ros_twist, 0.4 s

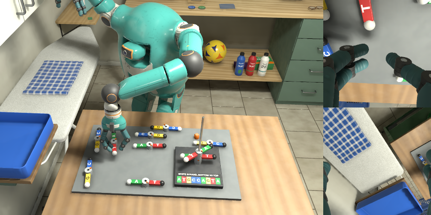R 313 -201 459, 0 0 -100, 0 100 0, 126, tips 0 -75 146, 12 74 147, -12 74 147. L 576 234 89, 14 8 -99, -52 86 0, 23, tips 0 21 145, 12 -20 147, -12 -20 147. Base. Camera 1139 822 949, -64 -43 -64, -56 83 0

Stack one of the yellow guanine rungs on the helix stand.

right_twist: {linear: {x: 0.000, y: 0.000, z: 0.000}, angular: {x: 0.00, y: 0.00, z: 0.00}}
right_gripper: {position: 0.126}
right_thumb: {thumb_x: 0.000, thumb_y: 0.000, thumb_z: 0.000}
right_index: {index_x: 0.000, index_y: 0.000, index_z: 0.000}
right_middle: {middle_x: 0.000, middle_y: 0.000, middle_z: 0.000}
left_twist: {linear: {x: 0.167, y: -0.135, z: -0.028}, angular: {x: 0.00, y: 0.02, z: 0.31}}
left_gripper: {position: 0.023}
left_thumb: {thumb_x: 0.000, thumb_y: 0.000, thumb_z: 0.000}
left_index: {index_x: 0.000, index_y: 0.000, index_z: 0.000}
left_middle: {middle_x: 0.000, middle_y: 0.000, middle_z: 0.000}
cmd_vel: {linear: {x: 0.000, y: 0.000}, angular: {z: 0.000}}
